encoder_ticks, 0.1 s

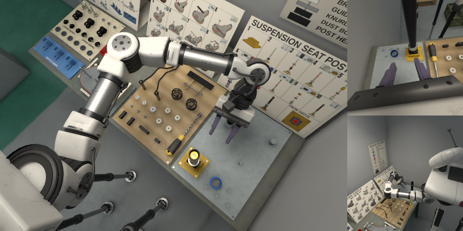R joints -23 89 93 93 -134 -98 -77, 582 -232 170, -72 -8 -69, -10 99 0, 48. Torso joints 662. Base. Camera 423 -233 790, 19 26 -95, 60 -80 -9
1783,3063,3111,3105,523,935,1168,48,662,0,0,2048

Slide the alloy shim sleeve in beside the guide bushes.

1771,3044,3115,3054,532,972,1139,48,662,0,0,2048
